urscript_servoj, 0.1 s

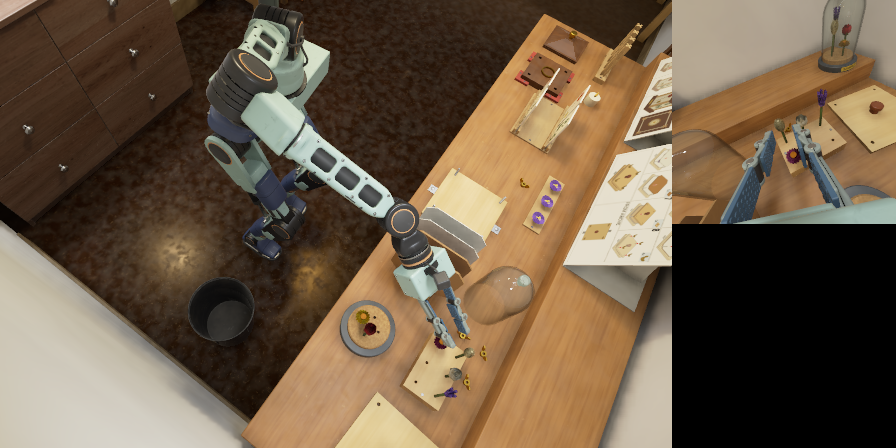R joints -106 -60 -118 92 63 -24 71, 684 -398 148, 75 -31 -58, -37 -93 1, 32. Torso joints 354. Base. Camera 464 -696 991, -11 42 -90, 88 46 11
servoj([-1.8457, -1.0540, -2.0559, 1.6086, 1.1012, -0.4214, 1.2452])
rq_move(195)
set_torso([0.354])
set_base([0.000, 0.000, 0.0000])

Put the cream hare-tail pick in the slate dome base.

servoj([-1.8681, -1.0614, -2.0683, 1.5837, 1.1303, -0.4001, 1.2069])
